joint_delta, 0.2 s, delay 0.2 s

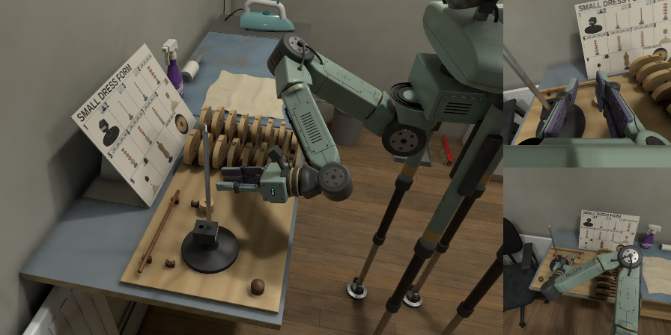R joints 15 116 -95 133 -134 115 131, 673 233 154, 95 -18 -26, -22 -96 -14, 30. Torso joints 602. Base. Camera 590 875 756, 3 -76 -65, -100 -8 4

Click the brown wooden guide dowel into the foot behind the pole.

R579449582391669463543500 T499
